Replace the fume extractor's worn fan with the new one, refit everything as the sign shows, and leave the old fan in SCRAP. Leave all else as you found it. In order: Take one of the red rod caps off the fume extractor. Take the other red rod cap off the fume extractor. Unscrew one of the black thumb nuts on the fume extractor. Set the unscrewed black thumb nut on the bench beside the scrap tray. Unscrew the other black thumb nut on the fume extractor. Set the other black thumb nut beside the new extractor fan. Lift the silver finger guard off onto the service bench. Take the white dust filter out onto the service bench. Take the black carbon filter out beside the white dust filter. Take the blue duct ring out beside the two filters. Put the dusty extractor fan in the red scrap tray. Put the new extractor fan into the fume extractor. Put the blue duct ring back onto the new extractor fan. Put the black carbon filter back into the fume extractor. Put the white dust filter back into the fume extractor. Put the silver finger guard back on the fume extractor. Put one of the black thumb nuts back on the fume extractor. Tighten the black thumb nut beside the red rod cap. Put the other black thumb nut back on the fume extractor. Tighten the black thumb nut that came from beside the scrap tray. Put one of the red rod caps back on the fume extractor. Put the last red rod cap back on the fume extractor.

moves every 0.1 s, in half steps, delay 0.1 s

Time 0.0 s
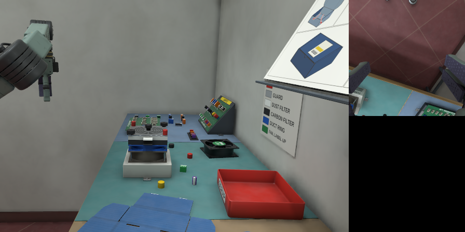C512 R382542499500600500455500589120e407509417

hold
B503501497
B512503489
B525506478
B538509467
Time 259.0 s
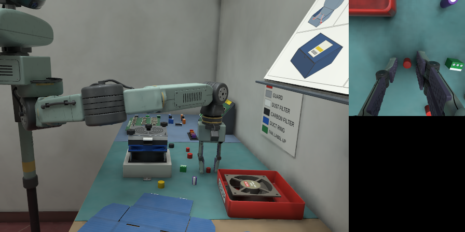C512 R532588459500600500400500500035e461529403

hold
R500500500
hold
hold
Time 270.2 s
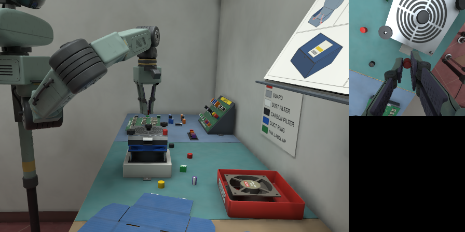C512 R476545482501600501412501452013e448508401

R452520468
R479534488
R496526498
hold
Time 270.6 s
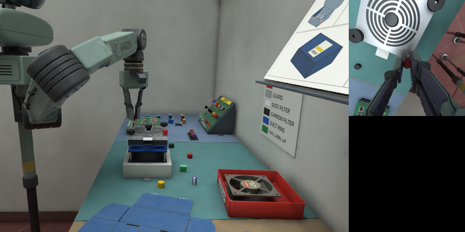C512 R467550476500600500412500452013e440512393

R500500500
hold
R502502499
R502508499
R502514499
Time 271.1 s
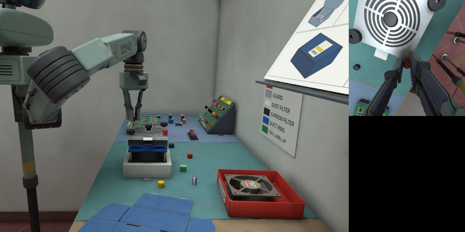C512 R467550476500600500412500452013e440512392

R502518499
R502516499
R500512500
hold
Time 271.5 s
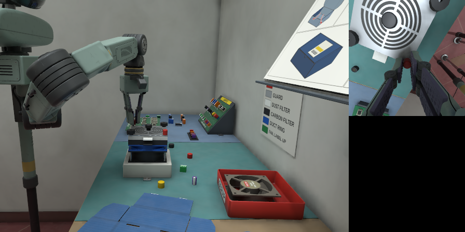C512 R467553475500600500412500452013e440514392

hold
R500510500
R500516500
R500524500
R500532500
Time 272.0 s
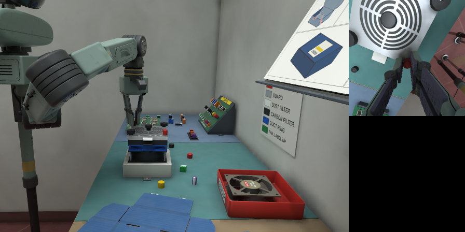C512 R467554476500600501412501452013e440514392

hold
hold
hold
R502516499
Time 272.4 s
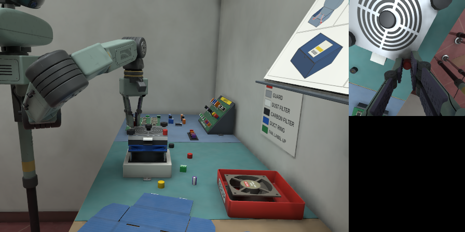C512 R467555476501600500412501453013e440514392

R502508499
R502502499
R502496499
R502494499
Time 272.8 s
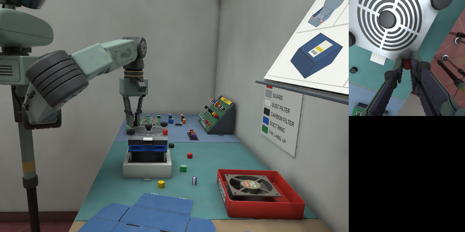C512 R467555476500600500412500452013e440514392

hold
hold
R502494499500498500521
hold
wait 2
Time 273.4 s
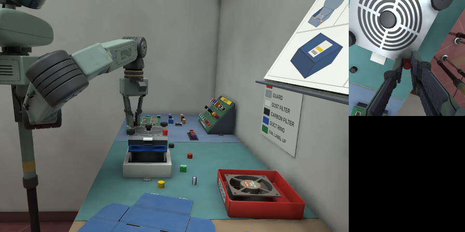C512 R467555475500600500412500452017e440514392

hold
hold
hold
hold
R500482500e503496505
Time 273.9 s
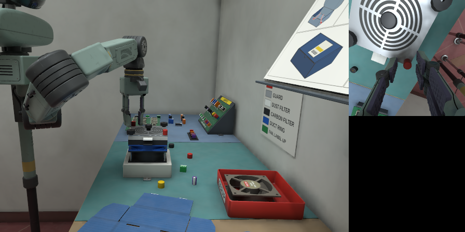C512 R467554475500600500412500452034e440514392

R500460500500500500540e501486509
R500432500500500500540e499474513
R500416500500500500540e496462518
R498424501500500500539e497466517
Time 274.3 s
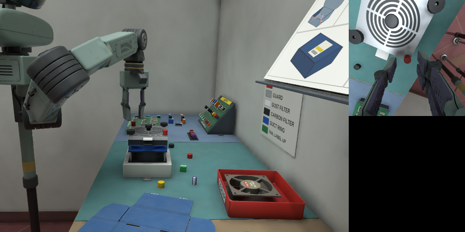C512 R468547475500600500412500452041e440511393

R498448501
R500472500
hold
hold
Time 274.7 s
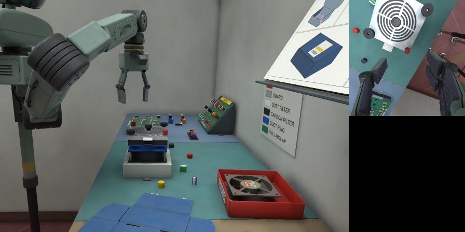C512 R467534475500600500412500452076e440506396

hold
hold
hold
hold
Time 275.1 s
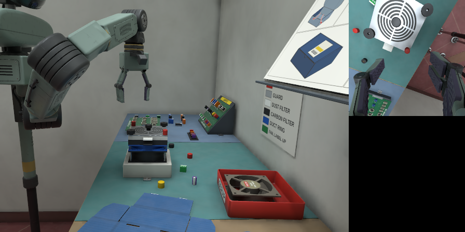C512 R467534475500600500412500452080e440506396

hold
hold
hold
hold
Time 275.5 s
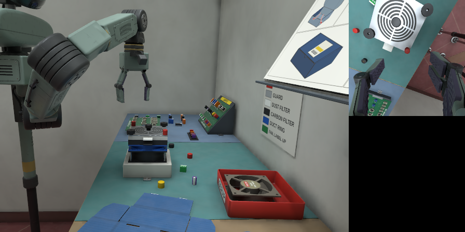C512 R467535475500600500412500452080e440506396

done
